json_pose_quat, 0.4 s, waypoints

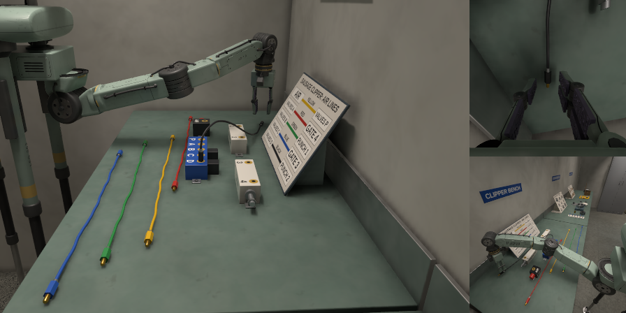R 883 145 71, 2 8 -100, -96 29 0, 39. Base. Camera 661 -1260 452, 8 92 -38, 100 -8 2
{"arm": {"position": [0.883, 0.145, 0.071], "rotation": [0.033, -0.594, 0.804, 0.025], "gripper": 0.039}, "base": [0.000, 0.000, 0.000]}

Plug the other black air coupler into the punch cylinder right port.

{"arm": {"position": [0.883, 0.146, 0.020], "rotation": [0.037, -0.593, 0.804, 0.027], "gripper": 0.030}}
